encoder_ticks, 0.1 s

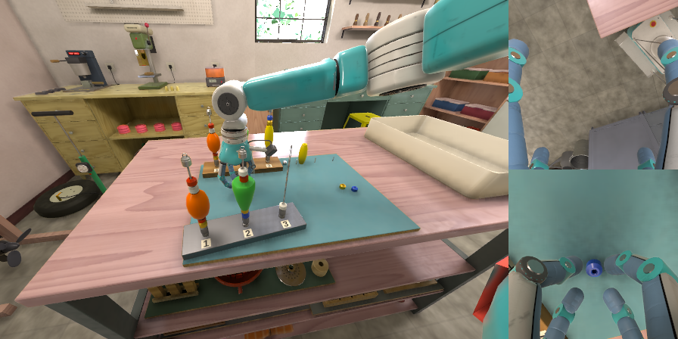R joints 57 38 -70 80 69 -78 -39, 490 -201 48, 0 0 -100, -2 100 0, 30, tips 0 -21 123, 22 0 123, 0 22 123, -21 0 123. L joints 88 60 -59 91 -79 107 -37, 476 258 403, 0 0 -100, 0 -100 0, 126, tips 0 73 123, 73 0 123, 0 -73 123, -73 0 123. Torso joints 589. Base. Head -32 34. Camera 152 -46 341, 70 -43 -57, -52 -85 0
2702,2476,1257,2955,2836,1161,1606,30,0,-21,123,22,0,123,0,22,123,-21,0,123,3053,2731,1377,3088,1153,3262,1628,126,0,73,123,73,0,123,0,-73,123,-73,0,123,589,0,0,2048,1689,2440

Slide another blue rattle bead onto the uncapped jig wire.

2695,2467,1253,2939,2828,1172,1601,21,0,-16,123,17,0,123,0,17,123,-15,0,123,3053,2731,1377,3088,1153,3262,1627,126,0,73,123,73,0,123,0,-73,123,-73,0,123,589,0,0,2048,1690,2440
